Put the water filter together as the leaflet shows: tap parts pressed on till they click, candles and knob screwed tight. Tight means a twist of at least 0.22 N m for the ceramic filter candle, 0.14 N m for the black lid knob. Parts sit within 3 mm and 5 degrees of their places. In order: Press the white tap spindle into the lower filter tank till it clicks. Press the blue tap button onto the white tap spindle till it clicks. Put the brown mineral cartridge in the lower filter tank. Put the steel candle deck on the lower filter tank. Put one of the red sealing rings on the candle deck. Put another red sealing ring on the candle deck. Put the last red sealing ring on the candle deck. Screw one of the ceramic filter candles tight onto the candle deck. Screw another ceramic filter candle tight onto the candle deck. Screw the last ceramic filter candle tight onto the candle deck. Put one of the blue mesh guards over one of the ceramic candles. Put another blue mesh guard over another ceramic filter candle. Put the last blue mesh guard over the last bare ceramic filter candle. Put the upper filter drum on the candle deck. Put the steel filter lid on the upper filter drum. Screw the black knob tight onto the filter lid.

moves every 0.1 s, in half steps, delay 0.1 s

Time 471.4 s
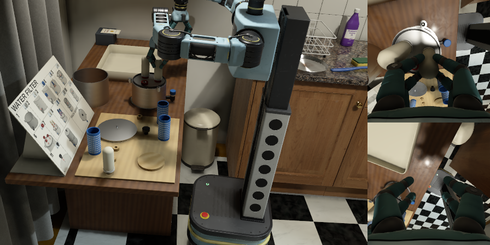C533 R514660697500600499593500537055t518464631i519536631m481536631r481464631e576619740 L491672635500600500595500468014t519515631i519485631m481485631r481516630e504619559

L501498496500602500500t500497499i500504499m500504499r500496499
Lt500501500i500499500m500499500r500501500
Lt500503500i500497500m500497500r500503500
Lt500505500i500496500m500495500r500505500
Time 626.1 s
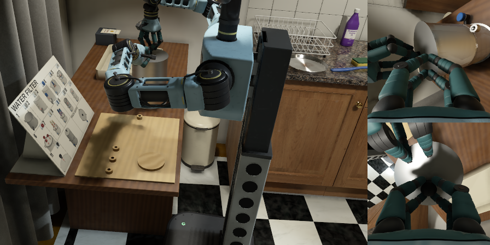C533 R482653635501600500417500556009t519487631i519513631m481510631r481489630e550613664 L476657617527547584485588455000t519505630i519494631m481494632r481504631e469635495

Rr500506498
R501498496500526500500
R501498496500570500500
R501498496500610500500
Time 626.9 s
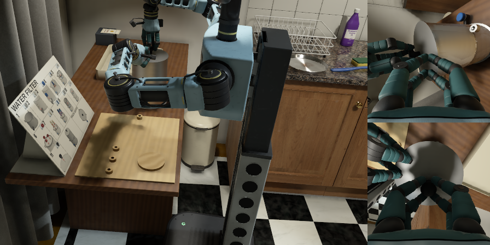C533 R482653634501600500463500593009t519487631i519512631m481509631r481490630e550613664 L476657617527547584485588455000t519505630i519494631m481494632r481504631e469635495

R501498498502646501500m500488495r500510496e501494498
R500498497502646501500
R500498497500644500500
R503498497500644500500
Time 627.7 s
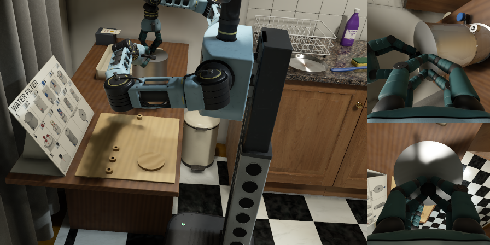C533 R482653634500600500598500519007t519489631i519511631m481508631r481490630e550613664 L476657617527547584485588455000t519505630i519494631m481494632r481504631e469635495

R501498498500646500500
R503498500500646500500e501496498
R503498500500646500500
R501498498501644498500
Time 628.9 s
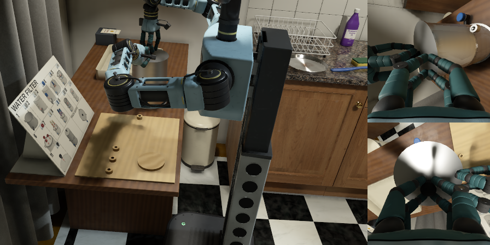C533 R482653634501600500458500409010t519487630i519513630m481511630r481489630e550613664 L476658617527547584485588455000t519504630i519494631m481494632r481504631e469635495

Rm500508501r500491501
Rt500498500i500503500m500503500r500497500
hold
R503498497500474500500t500501500r500501500e501492498
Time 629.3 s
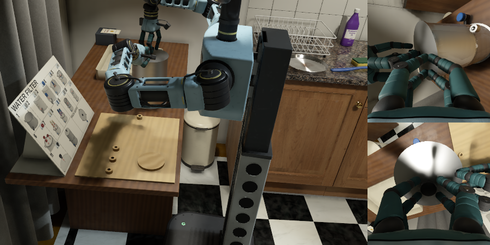C533 R482653635501600500457500410029t518477631i519523631m481522631r481477631e550613664 L476658617527547584485588455000t519504630i519494631m481494632r481504631e469635495

R503498497500428500500
R501498498500386500500
R501500498500362500500
R501500498500352500500
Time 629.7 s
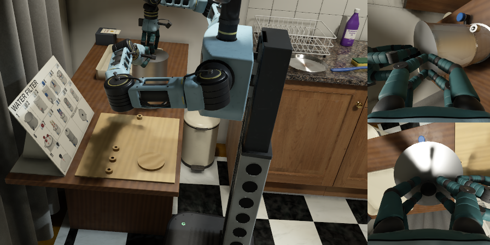C533 R482653634501600500487500401028t518478631i519522631m481522631r481478631e550613664 L476658617527547584485588455000t519504630i519494631m481494632r481504631e469635495

R501498498500350500500
R503498497500350500500
R501498498500350500500
R501500496499350502500
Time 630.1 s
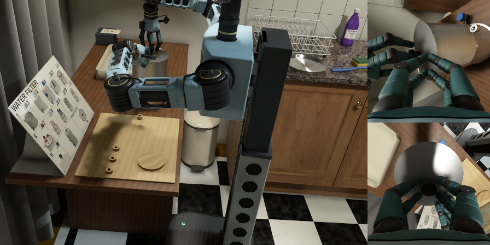C533 R482653635501600500557499418028t518478631i519522631m481522631r481478631e550613664 L476658617527547584485588455000t519504630i519494631m481494632r481504631e469635495

R500500497499350502500e501496498
R501500498499350502500
R501498498500348500500
R501498498500348500500
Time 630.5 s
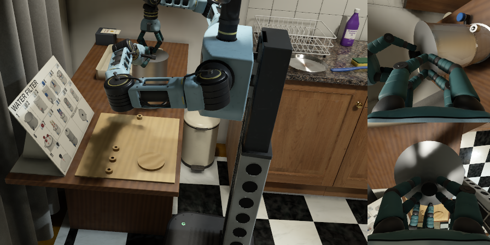C533 R482653634501600500600499500028t518478631i519522631m481522631r481478631e550613664 L476658617527547584485588455000t519504630i519494631m481494632r481504631e469635495

R503498497500350500500
R503498497499350502500
R503498497499350502500
R501498498499350502500
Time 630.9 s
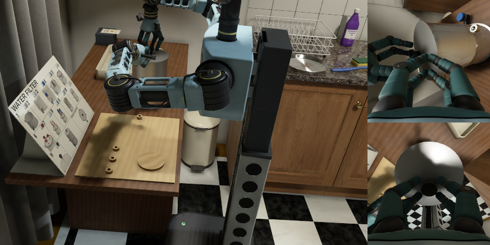C533 R482653634501600500565499576028t518478631i519522631m481522631r481478631e550613664 L476658617527547584485588455000t519504630i519494631m481494632r481504631e469635495

R501500498500350500500e503496500
R501500498500350500500
R501498498500348500500
R501498498500348500500
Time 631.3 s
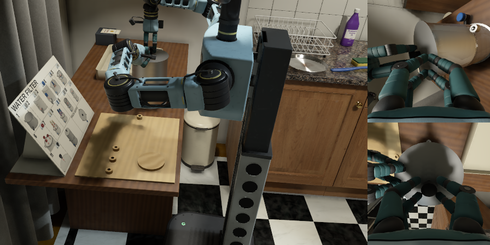C533 R482653634501600500485500599028t518478631i519522631m481522631r481478631e550613664 L476658617527547584485588455000t519504630i519494631m481494632r481504631e469635495

R501498498500350500500
R501500498500376500500t500505500i500496500m500496500r500505500
R501500498500422500500
Rt500505500i500496500r500505500
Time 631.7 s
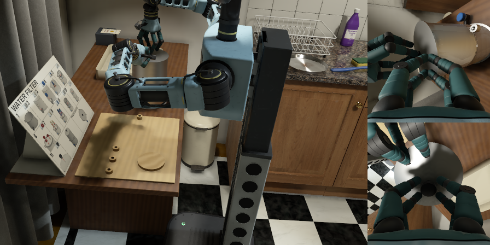C533 R482653634501600500417500556027t518479631i519522631m481522631r481479631e550614664 L476658617527547584485588455000t519504630i519494631m481494632r481504631e469635495

R501498498500488500500t500505500i500496500m500496500r500505500
Rt500505500i500496500m500496500r500505500
Rt500505500i500496500r500505500
Rt501500500i500496500m500496500r500505500
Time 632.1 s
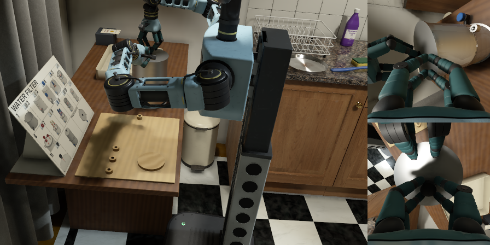C533 R482653635501600500409500541015t518485631i519517631m481517631r481485631e550614664 L476658617527547584485588455000t519504630i519494631m481494632r481504631e469635495

Rt500499500i500496501m500496501r500501500
Ri500496501
Ri500495500m500498500
Rt500501499i500499499r500502499
Rt500505498i500495497m500494497r500508497
Rt500508497i500490496m500489496r500513495
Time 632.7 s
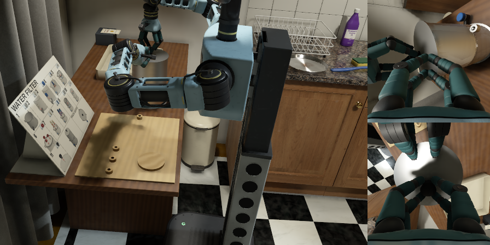C533 R482653635501600500409500541011t519485631i519512631m481513631r481486632e550614664 L476658617527547584485588455000t519504630i519494631m481494632r481504631e469635495

Rt500507498m500490496r500511496
R503498497500508500500
R503498497500546500500
R503498497500590500500
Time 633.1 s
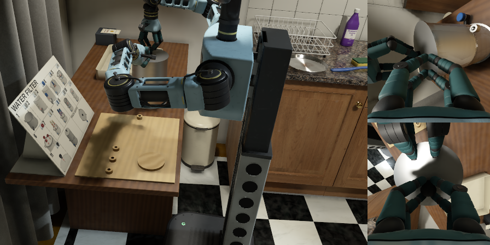C533 R482653635501600500410500544006t519489630i519510631m481511631r481488631e550614664 L476658617527547584485588455000t519504630i519494631m481494632r481504631e469635495

R500500497500624500500e501492498
R500500497500638500500t500505498i500491496m500491496r500510496
R500498497502644501500i500490495m500489495r500511495
R501500498502644501500t500506497i500489494m500488495r500513494
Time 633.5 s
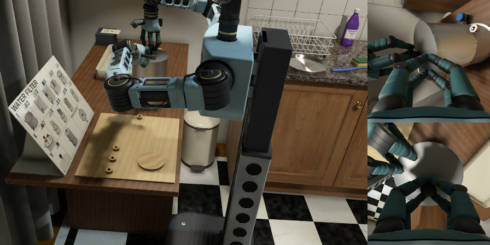C533 R482653635501600500457501590005t519489630i519510631m481511630r481488631e550613664 L476658617527547584485588455000t519504630i519494631m481494632r481504631e469635495

R500500497502646501500i500489495
R503500497500646500500r500512495
R503498497500646500500
R500498497500644500500
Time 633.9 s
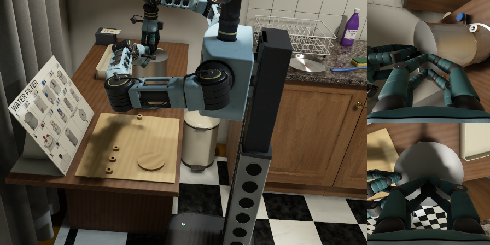C533 R482653635501600500538500593004t519490630i519510630m481511630r481489630e550613664 L476658617527547584485588455000t519504630i519494631m481494632r481504631e469635495

R500498497500644500500
R500500497502644501500
R500500497502646501500e501494498
R501500498500646500500
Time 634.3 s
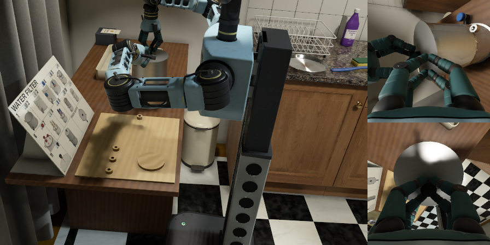C533 R482653635501600500594500535004t519490629i519510630m481511630r481489630e550614664 L476658617527547584485588455000t519504630i519494631m481494632r481504631e469635495

R501500498500646500500
R501500498501646498500
R500500497501644498500
R500500497501644498500
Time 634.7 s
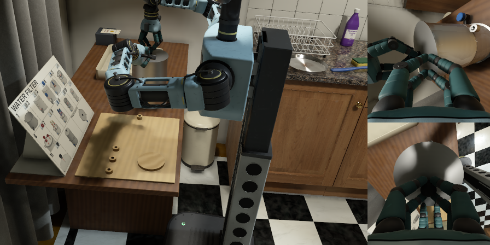C533 R482654634501600500589499455004t519490629i519510630m481510630r481489630e551613664 L476658617527547584485588455000t519504630i519494631m481494632r481504631e469635495

R501500498500644500500
R501500498500646500500
R501500498500646500500e501494498
R501500498500638500500
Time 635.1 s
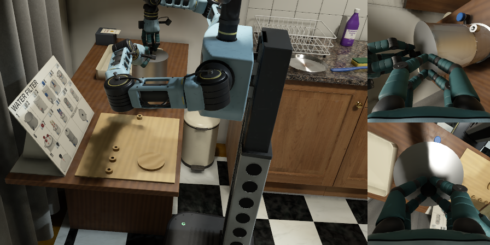C533 R482654634501600500527500404004t519489630i519509630m481510630r481490630e550614664 L476658617527547584485588455000t519504630i519494631m481494632r481504631e469635495

R501500498500600500500t499505498i500492496m500490495r500509496
R501500498500556500500t499506498i500490495m500489495r500511495
Ri500491496
Rr500509496
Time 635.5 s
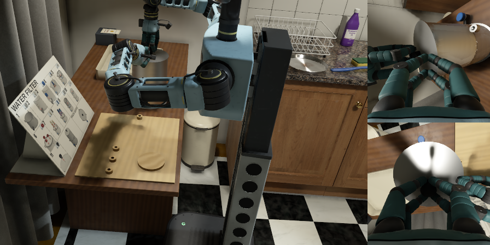C533 R482654634501600500475500403002t519489630i519507629m481510630r481491630e551613664 L476658617527547584485588455000t519504630i519494631m481494632r481504631e469635495

hold
hold
R501498498500522500500
R501498498500538500500
R501498498500536500500
